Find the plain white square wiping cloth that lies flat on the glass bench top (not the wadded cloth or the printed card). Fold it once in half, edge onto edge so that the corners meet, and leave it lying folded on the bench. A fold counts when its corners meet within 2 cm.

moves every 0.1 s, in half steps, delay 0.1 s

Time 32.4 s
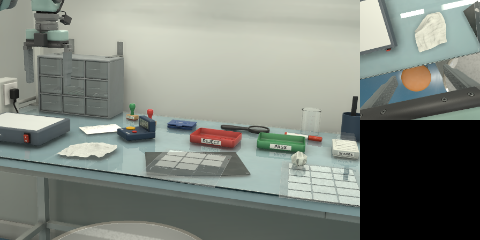C513 R407558592500600500596500472110e397491539

hold
B501496500
B502487500
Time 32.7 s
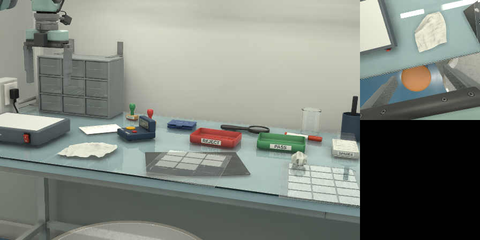C513 R407558592500600500596500472110e397491539

B504474500
B507462500
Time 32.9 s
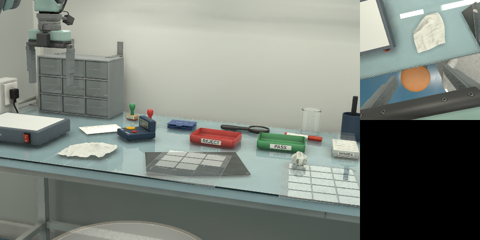C513 R410558592500600500596500472110e400491539

B509452500
B510445500
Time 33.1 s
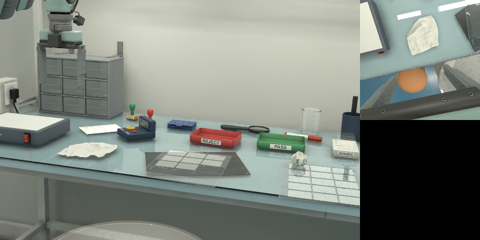C513 R419558591500600500596500472110e407491538

B511440500
B511439501
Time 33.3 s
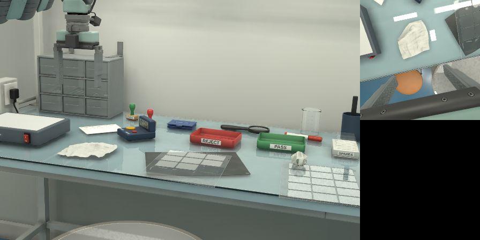C513 R432558589500600500596500472110e420491537

B510441501
B509446500
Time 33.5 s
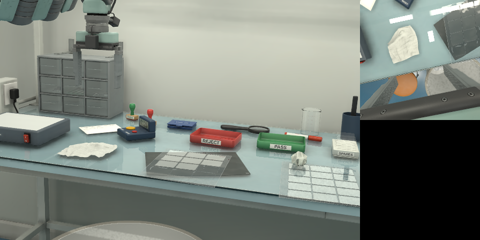C513 R446558588500600500596500473110e433491536

B509453500
B507463500
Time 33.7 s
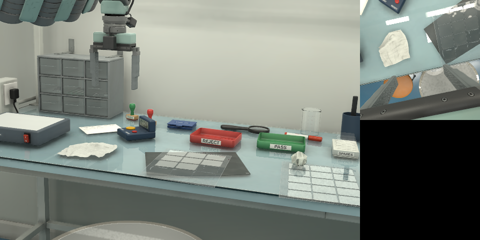C513 R458558587500600500596500473110e446491534

B505474500
B502487500
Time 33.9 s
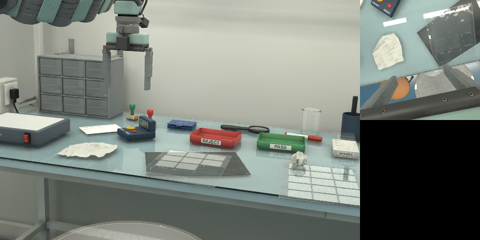C513 R464557587500600500596500473110e455491533

hold
hold
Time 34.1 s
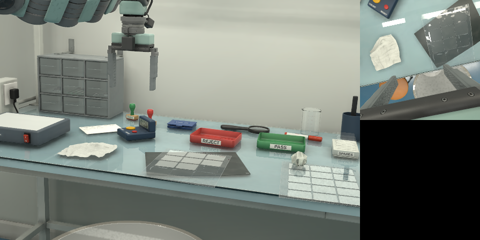C513 R468558586500600500596500473110e458491533

hold
hold
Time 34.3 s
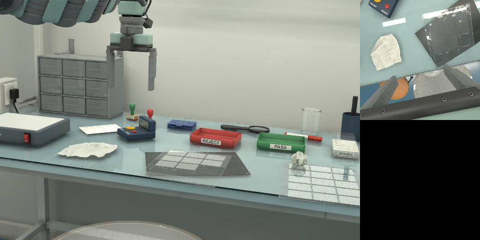C513 R467558586500600500596500473110e458491533

hold
R497498503500504500460
R493498509500508500460
